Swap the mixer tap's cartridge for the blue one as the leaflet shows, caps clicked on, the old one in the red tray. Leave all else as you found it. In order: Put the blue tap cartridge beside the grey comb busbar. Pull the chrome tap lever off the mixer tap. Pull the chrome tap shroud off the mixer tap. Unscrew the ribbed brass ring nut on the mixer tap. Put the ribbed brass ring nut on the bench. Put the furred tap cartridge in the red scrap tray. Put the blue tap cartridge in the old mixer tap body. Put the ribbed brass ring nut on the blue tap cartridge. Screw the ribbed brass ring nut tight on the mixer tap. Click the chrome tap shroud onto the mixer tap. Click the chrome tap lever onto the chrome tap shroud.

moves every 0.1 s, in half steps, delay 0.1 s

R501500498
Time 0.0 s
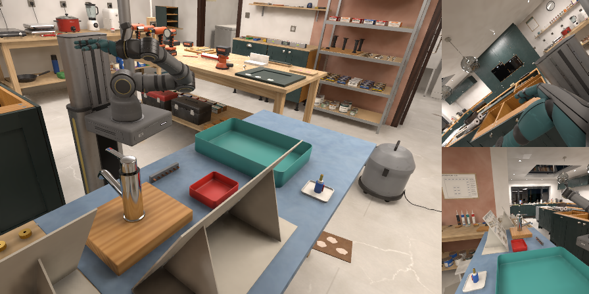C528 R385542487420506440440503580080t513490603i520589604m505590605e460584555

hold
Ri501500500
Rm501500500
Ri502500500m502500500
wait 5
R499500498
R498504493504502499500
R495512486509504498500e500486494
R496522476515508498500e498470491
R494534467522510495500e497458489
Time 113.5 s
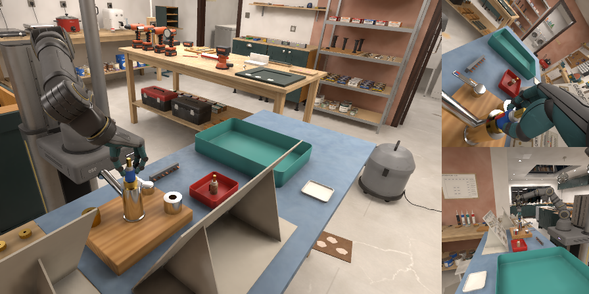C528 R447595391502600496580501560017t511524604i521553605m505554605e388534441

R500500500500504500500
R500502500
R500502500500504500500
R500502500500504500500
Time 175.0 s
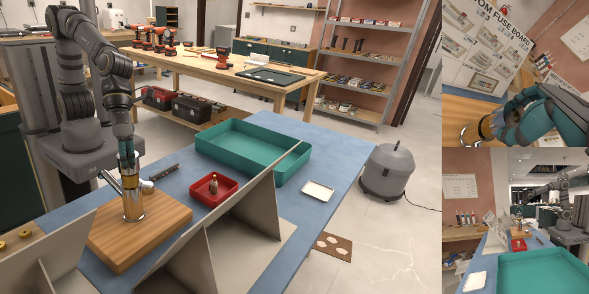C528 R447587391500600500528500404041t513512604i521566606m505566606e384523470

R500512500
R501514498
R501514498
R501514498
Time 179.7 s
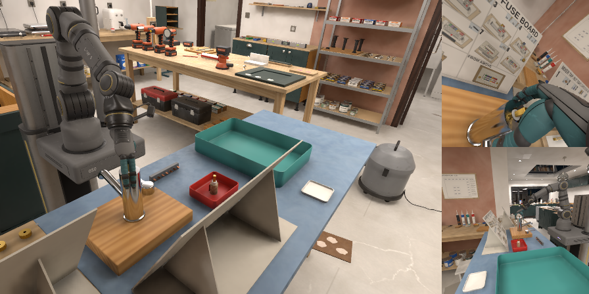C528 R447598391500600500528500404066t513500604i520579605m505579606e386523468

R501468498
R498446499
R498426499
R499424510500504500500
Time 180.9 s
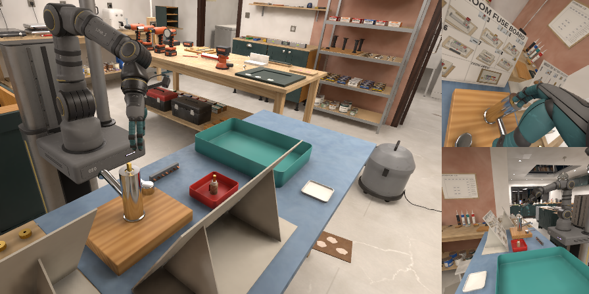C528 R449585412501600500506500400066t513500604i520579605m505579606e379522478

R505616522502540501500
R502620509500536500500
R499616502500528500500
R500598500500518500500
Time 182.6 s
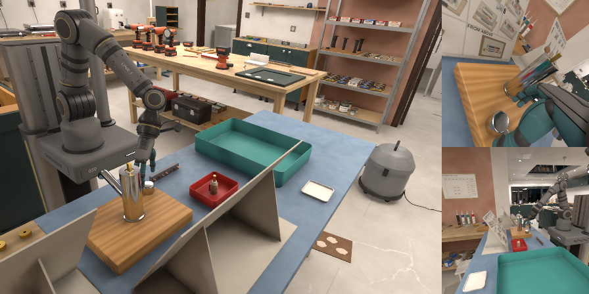C528 R449617416501600501478501403066t513500604i520579605m505579606e393525467

hold
R500500500
hold
R500504500t500503500i500497500m500497500
R502516501499500502500t500508501
R502530501t500501500i500499500m500499500
R502542501t500506500i500497500m500497499
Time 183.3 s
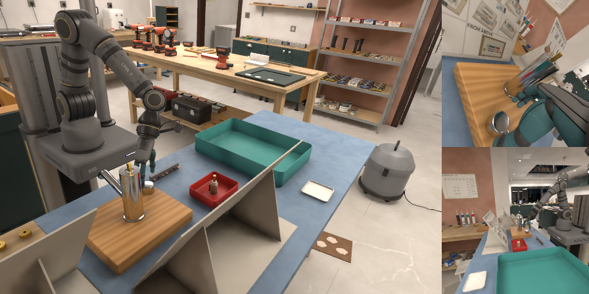C528 R450618417500600501478501403060t513504605i520576605m505576606e394525466

R501542502t501517499i499491500m500491499
R501536502t500501500i500499500m500499500
R501526502t500495500
R500514500
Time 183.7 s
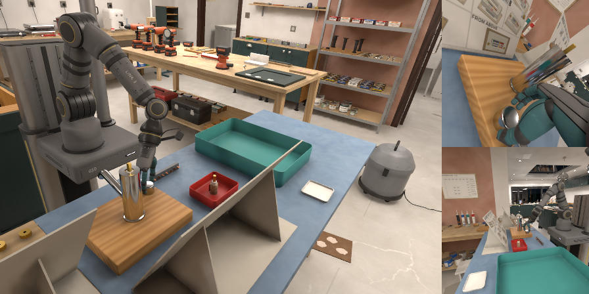C528 R450625417500600501478500403048t513511605i520572606m505572605e397527463

Rm500503500
hold
Rm500501500
R501500498
Ri500499500m500498500
Rt500506500i500494500m500493500
Rt500510500i500489500m500488500
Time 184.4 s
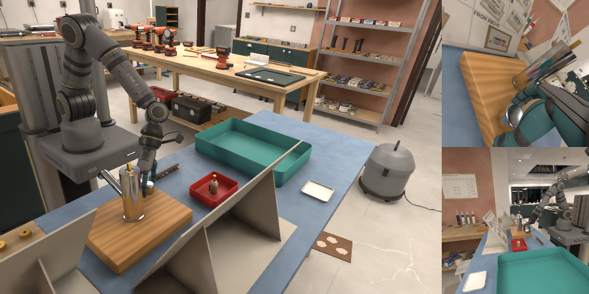C528 R450626417500600501477500403059t513503605i520575606m505576605e398527463

Rt500510500i500489500m500488500
Rt500510500i500488500m500488500
Rt500510500i500487500m500488500
Rt500510500i500494500m500501500
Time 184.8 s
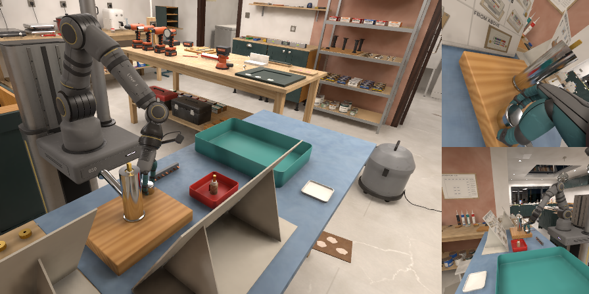C528 R450626417500600501477500403037t513513605i520563606m505563606e398527463

Rt500502499i500498499m500498499
Rt501513497i499495498m500494497
Rt502521494i498489497m500487496
Rt502525492i498487496m500486495
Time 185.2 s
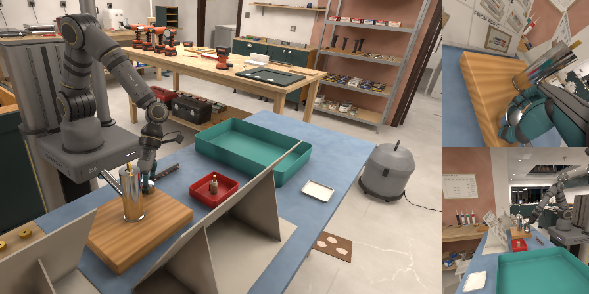C528 R450626417500600501477500403031t513516605i520559605m505560605e398527463

R501488498t502526492i498485496m499485495
R501472498
R501446498
R498420499
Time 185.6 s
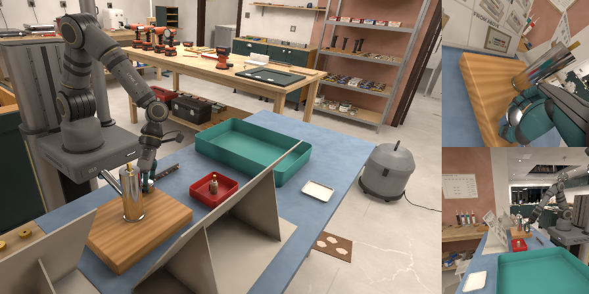C528 R450624417500600501477500403029t513516604i520558605m505559605e397527464

R498392499
R500372500
R501360498
R499356496
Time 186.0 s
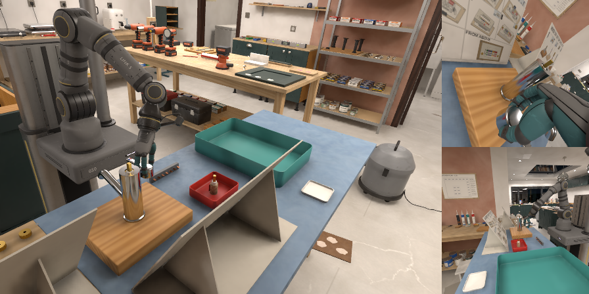C528 R450606417500600500477500403029t513516605i520558605m505559605e388523471

R498366483
R495382465
R492414434
R489444406
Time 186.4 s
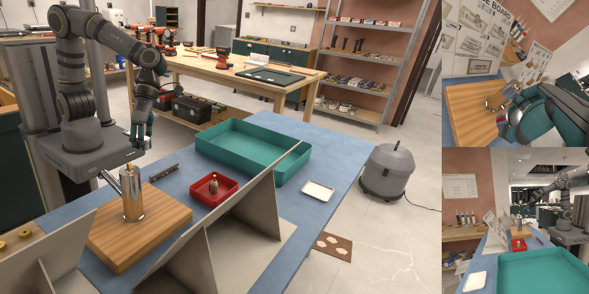C528 R450584414500600501478501403029t513516605i520558605m505559605e384522474

R488476389
R488498389
R488516410
R493526438498500499500
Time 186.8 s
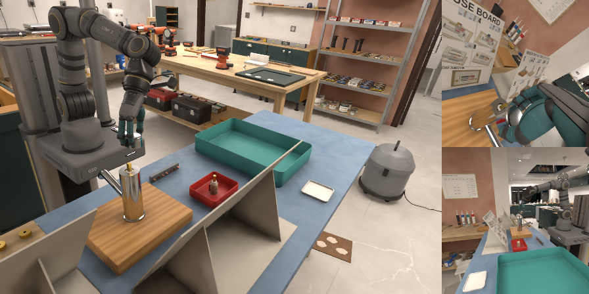C528 R448579399500600501477501403029t513516605i520558605m505559605e387523469

R496524468
hold
R499504496
hold
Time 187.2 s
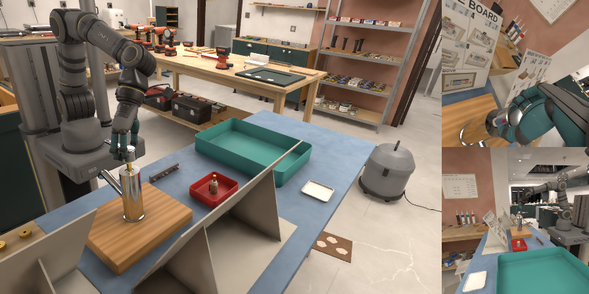C528 R447583391500600500478500403029t513516605i520558605m505559605e389524465

hold
R501500498499502502500
R501502496501506504500
R502504494500510506500
R502506492502512509500
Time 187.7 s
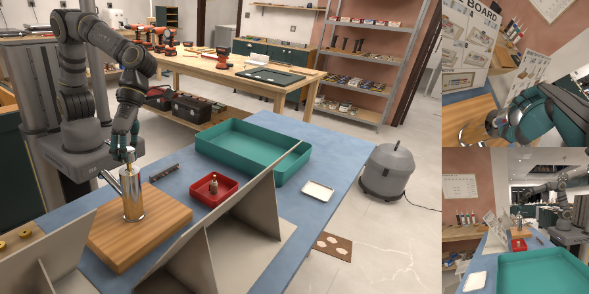C528 R447583391498600500475500403029t513516605i520558605m505559605e391525464

R502506492502510509500
R502506494
R501506498
R500506500
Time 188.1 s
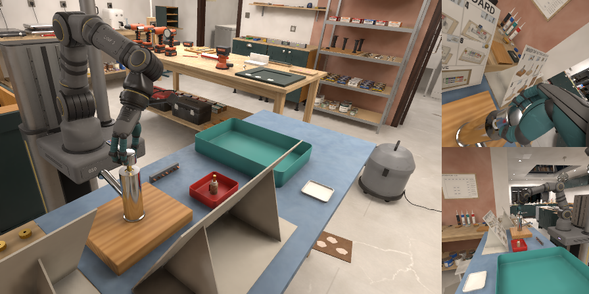C528 R447585390494600501471500404029t513516605i520558605m505559605e393526462

R500508500
R501508498
R499508498
R499508498
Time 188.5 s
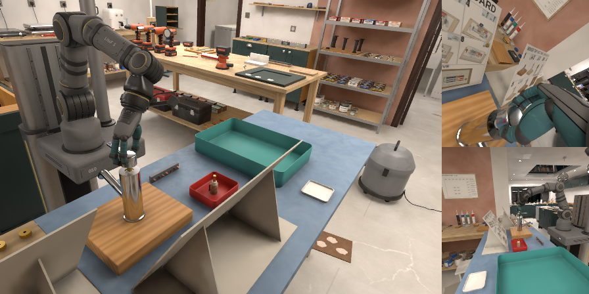C528 R447586390494600501471500404029t513516605i520558605m505559605e393526462

R498510499
R500512500
R500512500
R501512498
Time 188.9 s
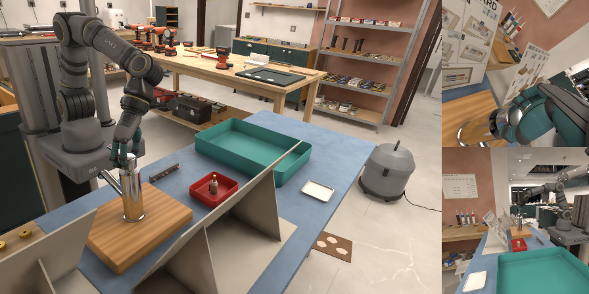C528 R447588390494600501471500404029t513516605i520558605m505559605e393526462

R501510498t501526492
R501512498
R500512500
R500516500
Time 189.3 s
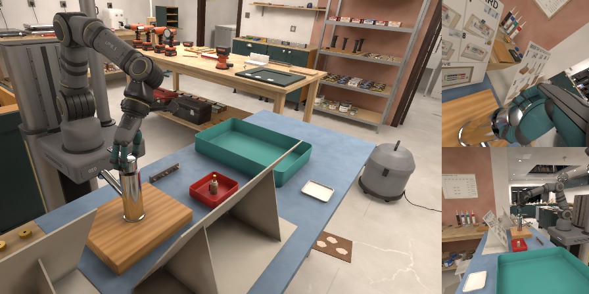C528 R447589390494600501471499404029t512516604i520558605m504559605e394526461

R500516500
R501516498
R501500498500500500500
hold
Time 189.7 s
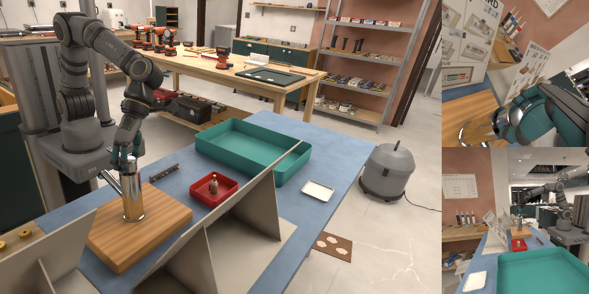C528 R447590390495600501471499404029t512516604i520558605m504559605e394526461

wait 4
Rt501523494i499489497m500488496
R501502498502500501500t500510498i499495499m500495498
Rt500499500i500501500m500501500
Rt500499500i500501500
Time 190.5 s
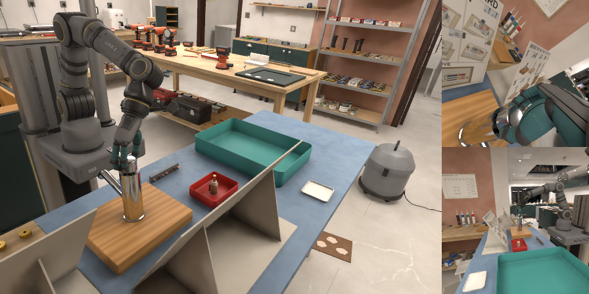C528 R447589390495600501471500404031t512515604i520558605m504559605e394526461

Rt500499500i500502500m500502500
Rt500499500i500502500m500502500
Rt500496500i500505500m500505500
Rt501491500i500510500m500510500
Rt501488500i500515500m501514500
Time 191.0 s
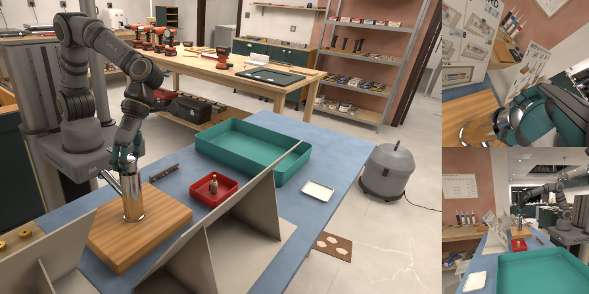C528 R447590390494600502471500404042t512510604i520564605m504565605e394526461

Ri500513500m501512500
hold
Rt500498500
hold
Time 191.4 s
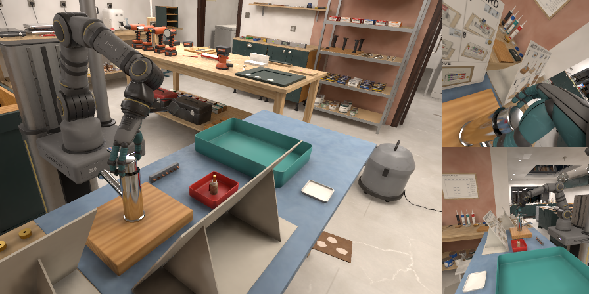C528 R447590390494600502471500404063t513501604i520577605m505577605e394526461

R498498499i500501500
R498496499
R498482499
R501466498
R500442500499502498500
R498424501495504495500
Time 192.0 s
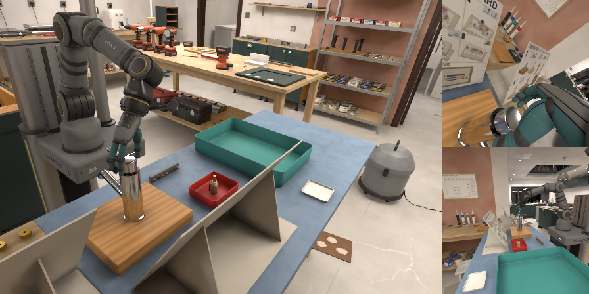C528 R447586390494600501471500404064t513501604i520578605m505577605e393526462

R487414511489514487500
R473414524483522479500
R461424537479530470500
R450438547476536465500
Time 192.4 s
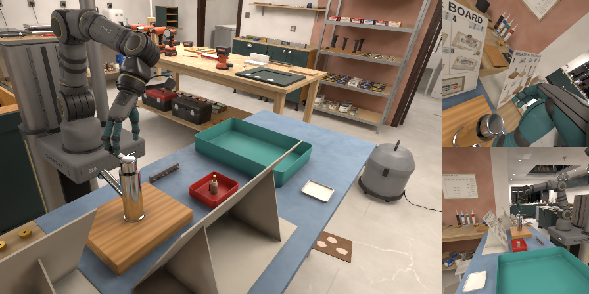C528 R445573392503600495463496407064t513501604i520578605m505577605e387523469

R445452552475538460500
R440458555478538459500
R439462559480534460500
R439462559485530463500
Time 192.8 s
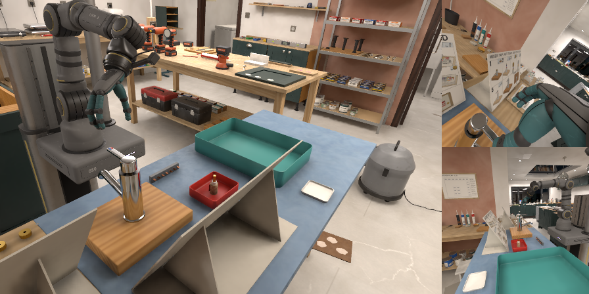C528 R438565399520596480445494417064t513501604i520578605m505577605e378522479

R445468552489522472500
R456472542494514482500
R471482525498508491500
R486490513
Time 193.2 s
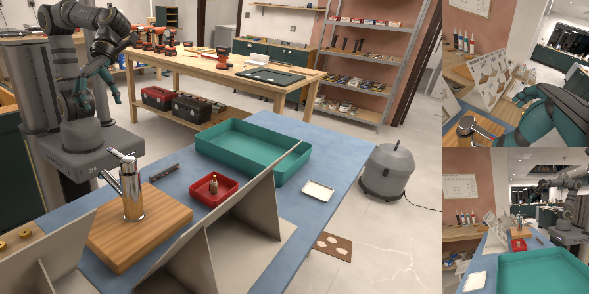C528 R429559408534589469433500426064t513501604i520578605m505577605e366524491

hold
R501500498
hold
hold
